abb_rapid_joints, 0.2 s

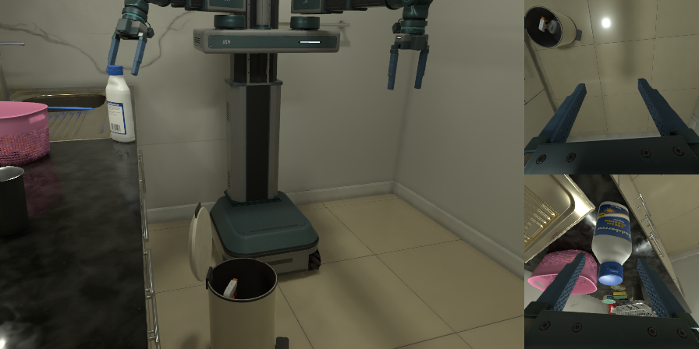R joints 41 71 71 0 -62 0, 544 -599 1051, 35 -30 -89, 66 75 1, 80. L joints 0 162 180 0 -90 0, 794 170 1024, 0 0 -100, 0 100 0, 80. Torso joints 773. Camera 1754 -562 1188, -89 28 -37, 30 95 2
T_ROB_R: MoveAbsJ [41.2,70.8,70.8,0.5,-62.3,-0.2], vmax, fine, tool0;
T_ROB_R: g_MoveTo 79.6;
T_ROB_L: MoveAbsJ [0.0,162.5,180.5,0.0,-90.0,0.0], vmax, fine, tool0;
T_ROB_L: g_MoveTo 80.0;
Set_torso [773.3];

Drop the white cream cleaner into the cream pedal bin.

T_ROB_R: MoveAbsJ [41.1,79.5,79.5,0.1,-61.9,-0.1], vmax, fine, tool0;
